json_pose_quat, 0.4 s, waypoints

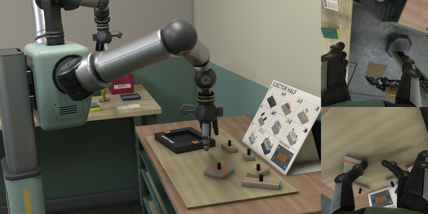R 501 -245 92, 0 1 -100, 57 82 1, 32, tips 0 -25 145, 23 99 133, 0 24 147, -23 99 133. L 375 552 309, 0 0 -100, 0 -100 0, 126, tips 0 76 145, 23 -74 147, 0 -74 147, -23 -74 147. Base. Camera -217 -1640 616, 36 90 -24, 92 -38 -6
{"right": {"position": [0.501, -0.245, 0.092], "rotation": [0.001, -0.297, -0.955, -0.005], "gripper": 0.032, "thumb": [0.000, -0.025, 0.145], "index": [0.023, 0.099, 0.133], "middle": [0.000, 0.024, 0.147], "ring": [-0.023, 0.099, 0.133]}, "left": {"position": [0.375, 0.552, 0.309], "rotation": [0.001, 1.000, 0.000, -0.001], "gripper": 0.126, "thumb": [0.000, 0.076, 0.145], "index": [0.023, -0.074, 0.147], "middle": [0.000, -0.074, 0.147], "ring": [-0.023, -0.074, 0.147]}, "base": [0.000, 0.000, 0.000]}

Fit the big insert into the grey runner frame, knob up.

{"right": {"position": [0.497, -0.335, 0.075], "rotation": [-0.002, -0.408, -0.913, 0.003], "gripper": 0.031, "index": [0.023, 0.103, 0.128], "ring": [-0.023, 0.103, 0.128]}, "left": {"position": [0.375, 0.551, 0.310], "rotation": [0.001, 1.000, 0.000, 0.000]}}
